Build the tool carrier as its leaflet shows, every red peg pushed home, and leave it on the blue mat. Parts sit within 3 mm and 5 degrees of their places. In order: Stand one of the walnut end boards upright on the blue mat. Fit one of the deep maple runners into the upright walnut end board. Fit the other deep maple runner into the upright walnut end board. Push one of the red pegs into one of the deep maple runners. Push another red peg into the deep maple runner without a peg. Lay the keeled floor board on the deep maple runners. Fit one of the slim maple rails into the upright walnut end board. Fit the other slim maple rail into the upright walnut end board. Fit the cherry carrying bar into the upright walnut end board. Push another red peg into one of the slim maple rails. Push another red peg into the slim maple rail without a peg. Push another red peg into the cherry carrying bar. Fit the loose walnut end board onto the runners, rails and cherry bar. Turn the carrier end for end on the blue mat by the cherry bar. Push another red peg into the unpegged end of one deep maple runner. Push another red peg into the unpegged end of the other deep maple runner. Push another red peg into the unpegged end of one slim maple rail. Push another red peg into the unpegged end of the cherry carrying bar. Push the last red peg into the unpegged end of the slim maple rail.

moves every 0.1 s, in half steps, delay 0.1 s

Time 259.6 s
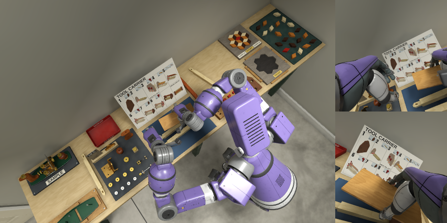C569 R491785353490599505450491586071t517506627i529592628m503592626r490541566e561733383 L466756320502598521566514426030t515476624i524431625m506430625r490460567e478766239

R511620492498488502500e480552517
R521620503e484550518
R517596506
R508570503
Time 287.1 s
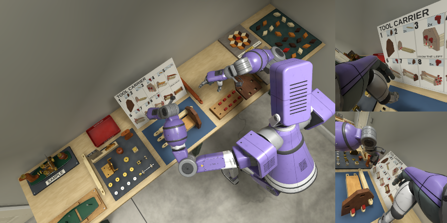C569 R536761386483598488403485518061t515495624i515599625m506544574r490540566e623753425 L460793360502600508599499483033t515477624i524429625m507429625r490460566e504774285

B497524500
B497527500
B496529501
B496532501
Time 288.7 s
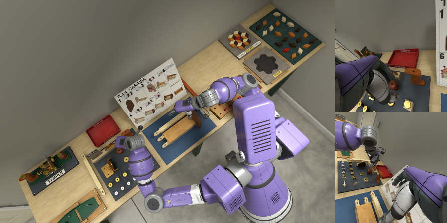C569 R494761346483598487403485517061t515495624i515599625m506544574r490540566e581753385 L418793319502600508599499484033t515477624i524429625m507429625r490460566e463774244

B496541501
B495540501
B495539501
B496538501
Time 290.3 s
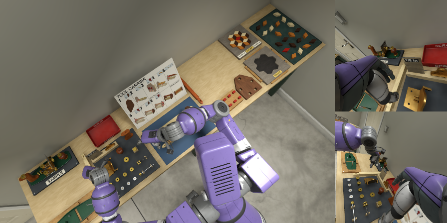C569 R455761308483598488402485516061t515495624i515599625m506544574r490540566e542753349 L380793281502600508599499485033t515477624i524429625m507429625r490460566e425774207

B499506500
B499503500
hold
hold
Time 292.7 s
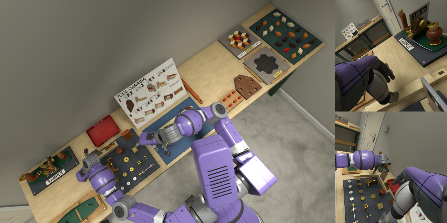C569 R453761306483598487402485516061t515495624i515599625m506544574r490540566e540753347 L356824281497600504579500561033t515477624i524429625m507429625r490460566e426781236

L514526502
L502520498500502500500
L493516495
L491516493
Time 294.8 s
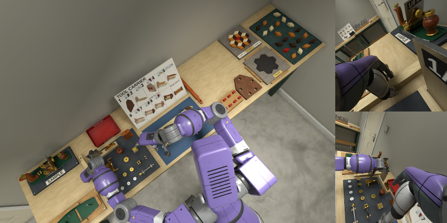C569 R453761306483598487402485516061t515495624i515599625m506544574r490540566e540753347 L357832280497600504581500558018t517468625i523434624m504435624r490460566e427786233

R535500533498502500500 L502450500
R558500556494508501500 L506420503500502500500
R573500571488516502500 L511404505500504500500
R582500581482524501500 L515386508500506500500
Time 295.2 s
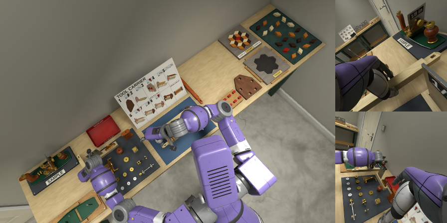C569 R460761312482597486403485519061t515495624i515599625m506544574r490540566e547756350 L357823280497600504581500558018t517468625i523434624m504435624r490460566e426783232

R587502585478528501500 L521380509500508500500e488450498
R589502586476530501500 L532380512500512498500
R589502586476532503500e610520507 L545390516500516498500
R589502584476532503500e611514499 L571416528500526500500
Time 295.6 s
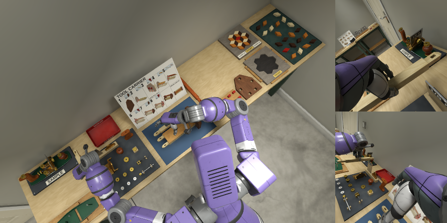C569 R479761332476594474410488542061t515495624i515599625m506544574r490540566e569761355 L363796282497600505586500552018t517468625i523434624m504435624r490460566e423774232

R589500584477532505500 L594444537500534500500e492476475
R589500584477532507500 L609474541500540500500e491472465
R591502588477532509500 L617492544500542498500e494476469
R591506586477532509500 L622502547500544498500e496482488
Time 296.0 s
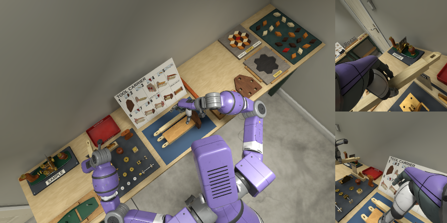C569 R497761349465587466423493563061t515495624i515599625m506544574r490540566e592765354 L382786290497600505596501529018t517468625i523434624m504435624r490460566e422768227

R589514584479530509500 L620502550500544498500e498484500
R579536574483526508500 L616500546500542498500e499476504
R570562565487522508500 L618500548500544498500e499460508
R551590547491514505500 L620502548500544498500e500448512
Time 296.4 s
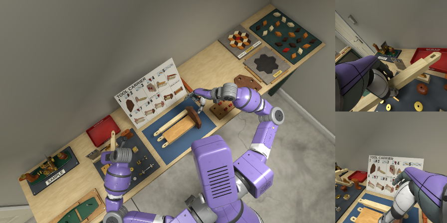C569 R514766365452579463437499578061t515495624i515599625m506544574r490540566e613767346 L407786299499600505600501499018t517468625i523434624m504436624r490460566e421765226

R533608534e553496460 L620502548501544496500e501446520
R521618523 L618502548499542496500e507462537
R519616520 L618500548500542498500e510462545
R514616512 L620504548500544498500e513476553
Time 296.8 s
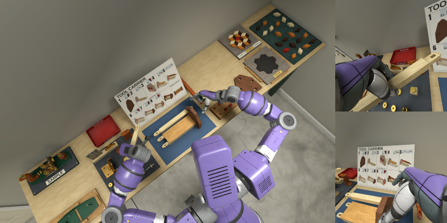C569 R521788372449577462441500580061t515495624i515599625m506544574r490540566e625766337 L432786309501600505595501468018t517468625i523434624m504436624r490460566e422755231

R507602507 L618498548502544498500e516482556
R494578497 L616500546502542498500e521492566
R484556488 L618502548500542498500e524494569
R486526490 L616506546500542498500e530498572
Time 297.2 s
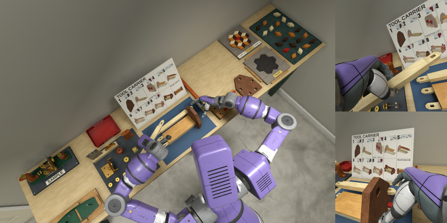C569 R522806373449577462441500580061t515495624i515599625m506544574r490540566e627768335 L453786317502600505583501444018t517468625i523434624m504436624r490460566e425751243

L615516544500542498500e532504570
L596548537502536500500e528526559
L577578532502528500500e523544547
L553600521500520498500e514554530
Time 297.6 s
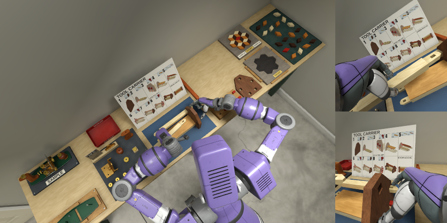C569 R520809372449577462441500580061t515495624i515599625m506544574r490540566e626770336 L478793327504600504562501421018t517468625i523434624m504436624r490460566e432752257

L534602513500512498500e511556519
L519588507502508498500e505552505
L508564503502504500500e502538500
L502534500e500520498
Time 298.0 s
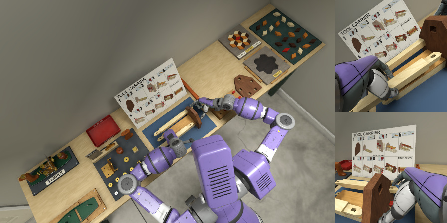C569 R520809372449577463441500581061t515495624i515599625m506544574r490540566e626770336 L485812330505600503554500416018t517468625i523434624m504436624r490460566e434763262

Le500506500
hold
hold
hold
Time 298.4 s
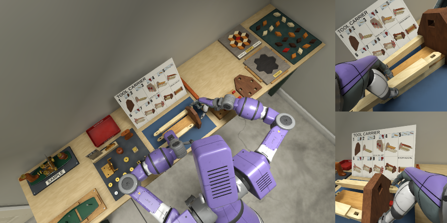C569 R520809372449577462441500580061t515495624i515599625m506544574r490540566e626770336 L485815330505600503554500416018t517468625i523434624m504436624r490460566e435766262

hold
L506498501497500496500
L512498502495502495500
L516498502495502495500
L514500502495502495500
L510500501
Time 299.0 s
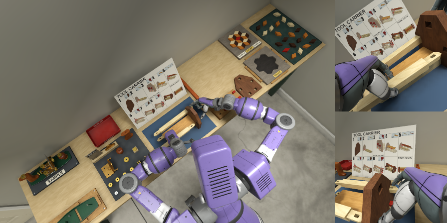C569 R520809372449577462441500581061t515495624i515599625m506544574r490540566e626770336 L487815330508600501553497416018t517468625i523434624m504436624r490460566e435766263

hold
hold
hold
R499504496495500497500
R497508492493502495500
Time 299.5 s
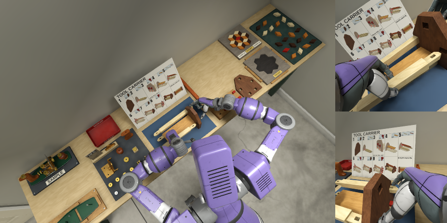C569 R520809372449577462441500580061t515495624i515599625m506544574r490540566e626770336 L489815330509600500553495415018t517468625i523434624m504436624r490460566e436766264

R497510492493502495500 L507500505500500498500
R499512492493500495500 L514500510498500498500
L518500514498500498500
R500508498 L514498512
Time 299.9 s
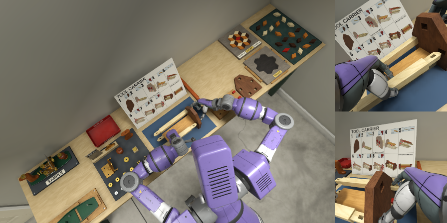C569 R520811370451577459441505581062t515495624i516600625m506544574r490540566e625771337 L490815331510599499553494415018t517468625i523434624m504436624r490460566e437766265

Ri499498500 L509500507
L502500502
R500506498i498498500
hold
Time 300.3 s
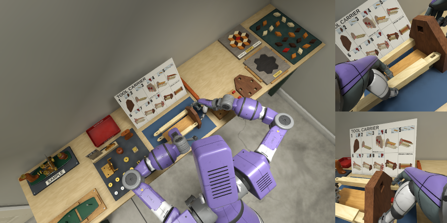C569 R520811370451577459441505581062t515495624i516600625m506544574r490540566e625771337 L492815332510599499553493415018t517468625i523434624m504436624r490460566e438766267

Ri498497501
L505500505
L512500510
L516500514
Ri498497500 L518500514
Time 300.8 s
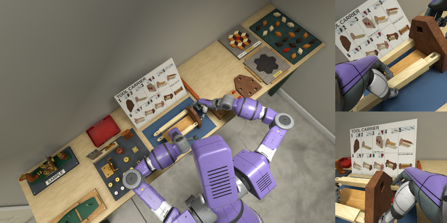C569 R520811370451577459441505581062t515495624i515600625m506544574r490540566e625771337 L493815333510599499553493415018t517468625i523434624m504436624r490460566e439767268

L520500515
L520500515e519496520
Ri498496501 L521500517e519492520
L520500515
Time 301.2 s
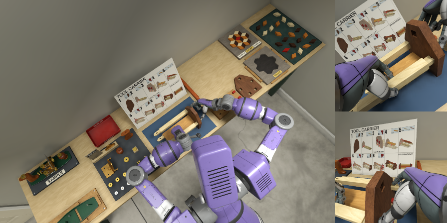C569 R520811370451577459441505581062t515495624i515600625m506544574r490540566e625771337 L497815336510599498553493415018t517468625i523434624m504436624r490460566e443767272

Ri499496501 L516500510502500498500
L507502505
R502512498504500501500 L500504502503500495500
R504514497509502505500 L498506500505500495500
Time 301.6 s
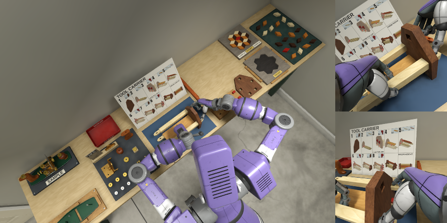C569 R520811370451577459441505581061t515495624i515599625m506544574r490540566e625771337 L500815339511599499553493415018t517468625i523434624m504436624r490460566e445766275

R503514495505502505500i499496500
R502510498 L500504500500500498500
Ri498497500
hold
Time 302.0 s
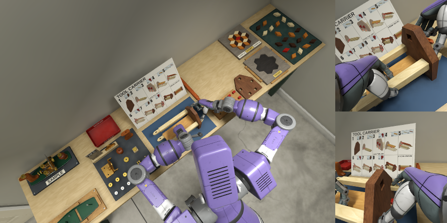C569 R520812370447577464442499582060t516496624i516598625m506544574r490540566e627770335 L500816339513599501553494415018t517468625i523435624m504436624r490460566e444768273

Lt501478493i499510497m501510496
Rt499499501 Lt500493498i500504499m500503499
Lt500501500i500499500m500499500
Rt498499500i497498501 Lt500501500i500499500
Lt500501500i500498500m500498500
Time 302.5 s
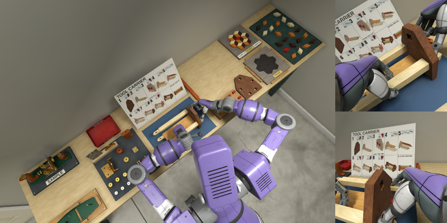C569 R520812370447577464442499582060t516495625i516597625m506544574r490540566e627770335 L500816339514599501553493415020t517470625i523434624m504435624r490460566e444768273

Lt500501500i500498500m500498500
Lt500506499i500494500m500494500
Ri498499499 Lt499509499i501492501m501492501
Rt498499499i498500499 Li501495500m502494501
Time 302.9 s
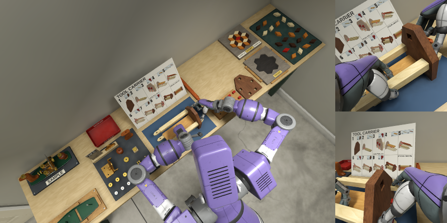C569 R520812370447577463442499582060t516495625i515597626m506544574r490540566e627770335 L500816339514599501553493415024t517471625i523431625m504432624r490460566e444768273

Lt499504500i501499501m502499501
Rt498499499i498500499 L500496502t499501500i500502500
L500476502
R502508500 L500454502
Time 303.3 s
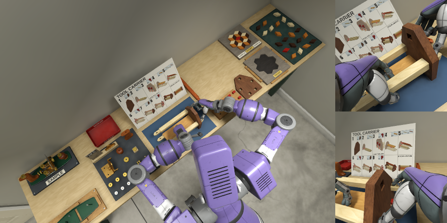C569 R520812370447577464442499582061t515495624i515598625m506544574r490540566e627770335 L500816339514599501553493415038t516480624i524426625m506427625r490460566e444768273

R506502501t498499500 L500442500
R511496505 L500444500
R513490508500500498500 L500464500
R514486510i499499501
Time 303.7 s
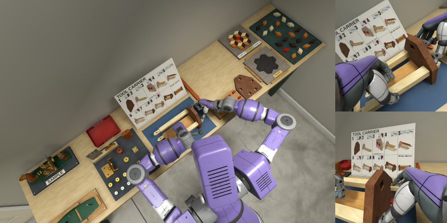C569 R521811371448577463442500581061t515495624i514598625m506544574r490540566e627769335 L500805339514599501553493415037t515480624i523427625m506427625r490460566e444763274

Rt500501500i501500501
R502496502t501501500i502500500 L500500500
hold
Rt501500500i501501500
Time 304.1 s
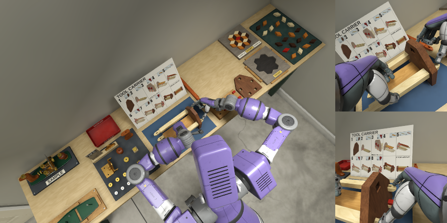C569 R523809372448577463442500582061t514495624i514598625m506544574r490540566e628768335 L500804339514599501553493415037t515480624i523427625m506427625r490460566e444762274

R502498502502500498500 L498500500t500501500i500499500m501498500
R516488512507502493500 L482500504500510502500e486494486
R534476524516504486500 L465500507502520502500e472494472
R558462536527506476500 L443500512502532502500t500501500
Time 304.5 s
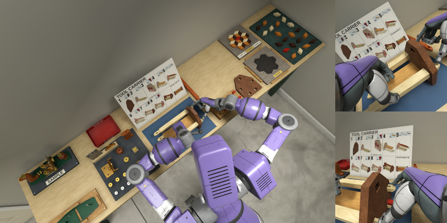C569 R523809372449578464442500582061t515495624i515599625m506544574r490540566e628767334 L500803339514599501552493415038t515480624i523427625m506426625r490460566e443761273

R571452545534506469500 L427500514502542502500
R580442553540508466500 L414498518503550504500
R576448552538508466500 L407500517503554504500
R560460540531506473500 L407502517503556504500
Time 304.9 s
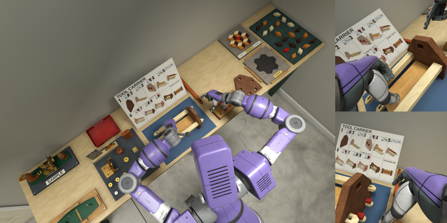C569 R538800383465593487446491583061t515495624i515599625m506544574r490540566e633759330 L485803342511599498525496403040t515481624i523426625m507425625r490460566e434762263

R542472528522504481500 L410500519505556503500
R522486515512502488500 L416500518505552503500
R509496507 L421500515503546504500e497506492
L439500513503536504500e500500498
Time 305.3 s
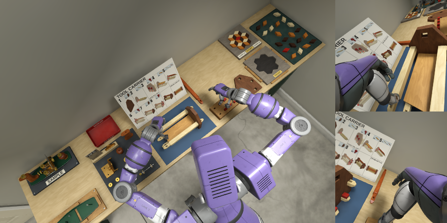C569 R548793390479598504447485583061t515495624i515599625m506544574r490540566e635756328 L466803345508600497486498401040t515481624i523426625m507425625r490460566e430765254

L457500510502528502500
L478502503500516502500
R500498500 L492500501
hold
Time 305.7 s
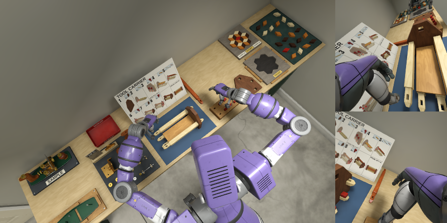C569 R549794390480598504447485583061t515495624i515599625m506544574r490540566e635756328 L456804347507600496467499406040t515481624i523426625m507425625r490460566e430765255

L500500500
hold
B501497498
B503493495
B505487491
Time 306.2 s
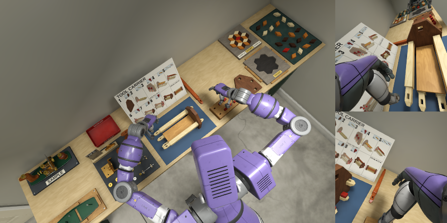C569 R549793390480598504447485583061t515495624i515599625m506544574r490540566e635755328 L456804347506600496466498406040t515481624i523426625m507425625r490460566e430765255

L503500504500500500500 B507482488
B508476484
B510472481
B511469478
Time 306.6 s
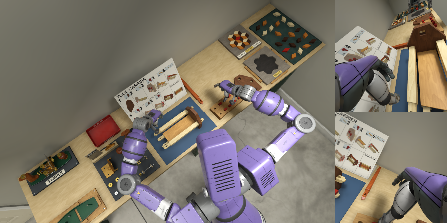C569 R558793396480598505450485585061t515495624i515599625m506544574r490540566e642755331 L464803357506600496463499407040t515481624i523426625m507425625r490460566e435765265

B512466477
B513464475
B513462474
B513461473
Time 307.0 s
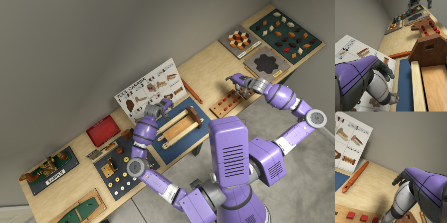C569 R577793407480598506455485588061t515495624i515599625m506544574r490540566e657755337 L481803374506600496457499410040t515481624i523426625m507425625r490460566e445765285

B514461473
B514461473
B513464475
B512467477
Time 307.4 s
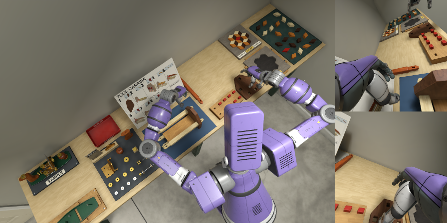C569 R600794419481598508462485592061t515495624i515599625m506544574r490540566e674755342 L502803394505600495450498413040t515481624i523426625m507425625r490460566e459765307

L500500498 B510470480
B509473482
B508478485
B507482487
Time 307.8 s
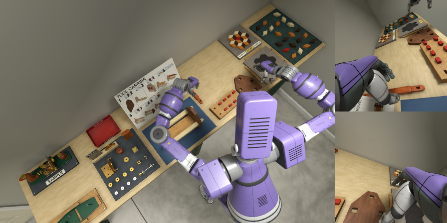C569 R619794427481598509468486594061t515495624i515599625m506544574r490540566e688755346 L519804408505600495445498416040t515481624i523426625m507425625r490460566e472765324

B505488491
B503493495
hold
hold
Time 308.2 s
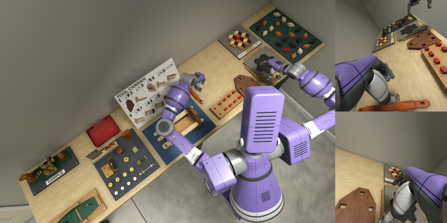C569 R628794430481598509471486594061t515495624i515599625m506544574r490540566e694755347 L528804414505600495443498418040t515481624i523426625m507425625r490460566e477765331

hold
hold
hold
L489512508500508500500
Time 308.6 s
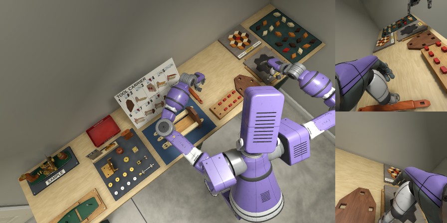C569 R627793430482598509471485594061t515495624i515599625m506544574r490540566e694755347 L527804413505600495443498418040t515481624i523426625m507425625r490460566e477765331

L476524514502516500500
L461540522502526500500
L453550527502532500500
L453558527502530500500
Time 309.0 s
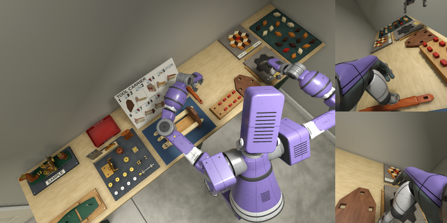C569 R627793430482598509471485594061t515495624i515599625m506544574r490540566e694755347 L523808416504600495434499424040t515481624i523426625m507425625r490460566e479768333

L461560522502526502500
L476554514502516502500
L491542505502508502500
L498522502
